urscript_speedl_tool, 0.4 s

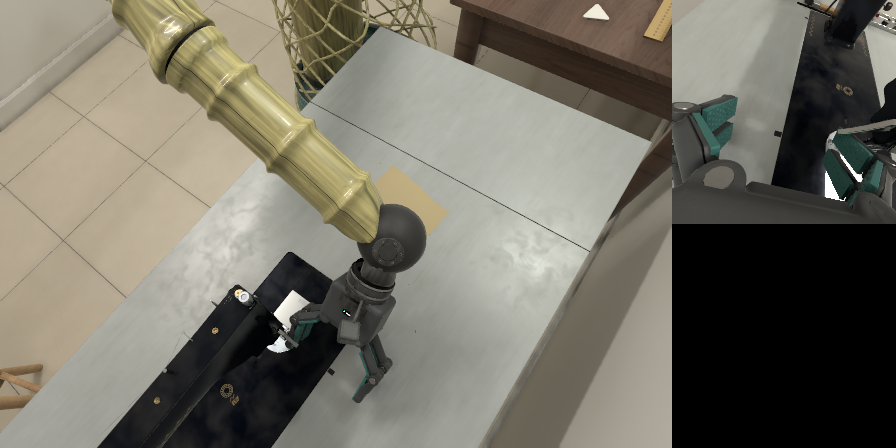R -82 660 87, -43 71 -56, -80 0 60, 112. Camera 1450, -10 90 43, 99 11 0

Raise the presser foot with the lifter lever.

speedl(in_tool([0.031, -0.041, -0.032, 0.00, -0.01, 0.00]), a=5)
rq_move(0)
